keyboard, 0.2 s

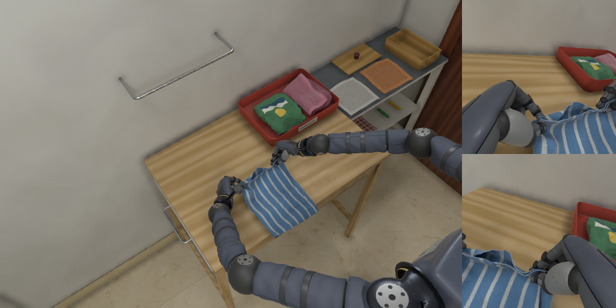R 74 1209 809, -41 88 -22, -54 -4 84, 0, tips 14 45 124, 22 54 127, 2 49 125, -13 47 122, -28 49 109. L -55 1209 722, 61 67 43, 54 4 -84, 0, tips 12 -41 123, 17 -54 123, 7 -45 62, -10 -43 56, -22 -42 51. Base. Camera 2099, -7 81 58, 100 8 0

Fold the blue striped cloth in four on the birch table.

R> d3 r8 s5 i2 j1 L> d4 r9 s5 i1 j1
